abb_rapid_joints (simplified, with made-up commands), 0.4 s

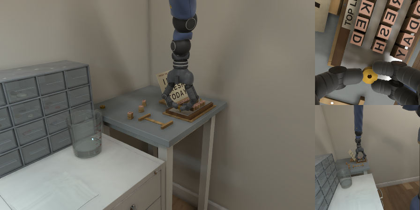R joints -19 124 -91 108 20 14 -40, 24 -906 38, -1 -1 -100, -70 71 0, 12, tips 0 -18 158, 15 16 160, -15 17 160. Torso joints 677. Base. Camera 445 -89 409, -34 -87 -36, -93 37 -1
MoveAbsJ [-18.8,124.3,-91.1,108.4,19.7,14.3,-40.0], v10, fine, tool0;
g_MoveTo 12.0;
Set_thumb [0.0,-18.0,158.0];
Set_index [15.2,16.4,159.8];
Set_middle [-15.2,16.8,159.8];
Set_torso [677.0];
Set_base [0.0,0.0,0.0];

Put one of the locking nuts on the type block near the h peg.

MoveAbsJ [-18.8,123.6,-90.9,108.1,19.4,13.9,-40.1], v20, fine, tool0;
g_MoveTo 0.0;
Set_thumb [0.0,-14.0,156.0];
Set_index [15.2,13.5,158.4];
Set_middle [-15.2,13.3,158.5];
